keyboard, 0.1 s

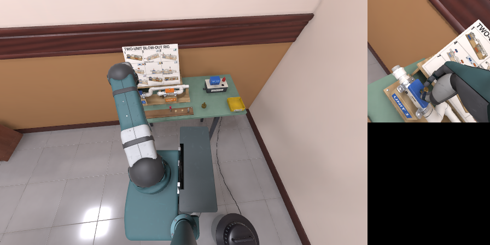R -374 756 772, 0 100 0, -33 0 94, 8, tips 13 30 125, 19 61 126, 6 45 70. Base. Head -90 58. Camera 912, 0 85 53, 100 0 0

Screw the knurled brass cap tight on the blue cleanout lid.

> x8 thumb -1 2 0 index 1 -2 0
